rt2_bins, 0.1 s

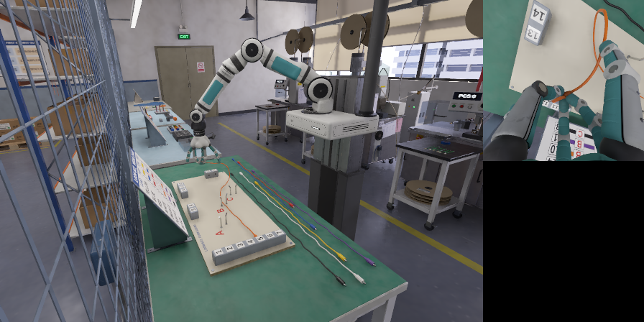R 583 -274 961, -1 0 -100, 46 89 -1, 8, tips 0 -11 145, 88 -29 146, 7 10 145, -6 10 145, -88 -29 146. Base. Camera 883 987 1443, -36 -86 -36, -92 40 -4

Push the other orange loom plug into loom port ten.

0 132 134 123 128 129 143 249 128 128 128 128 128 128 128 128 128 128 128 128 128 128 128 128 128 128
